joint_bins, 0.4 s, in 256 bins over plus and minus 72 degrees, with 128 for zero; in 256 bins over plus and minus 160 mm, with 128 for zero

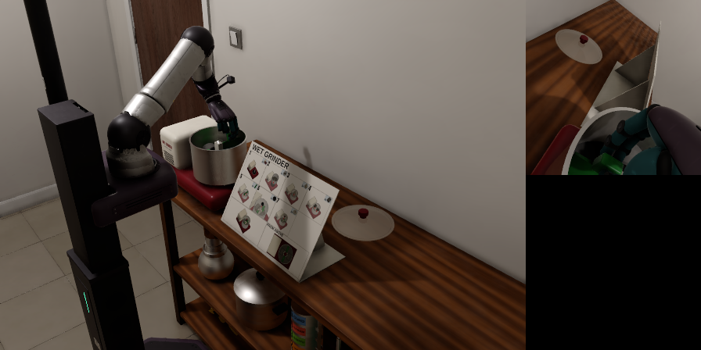R joints -16 60 34 75 -57 89 158, 533 206 223, 6 -3 -100, -5 -100 2, 9, tips 15 35 124, 24 58 125, 6 59 125, -10 42 56, -22 42 51. Torso joints 836. Base. Camera -463 -1245 1054, 54 68 -50, 77 -63 -3

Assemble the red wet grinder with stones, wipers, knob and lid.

127 131 126 127 127 126 129 0 129 130 128 128 127 128 128 128 128 128 128 128 128 128 128 128 128 128 128
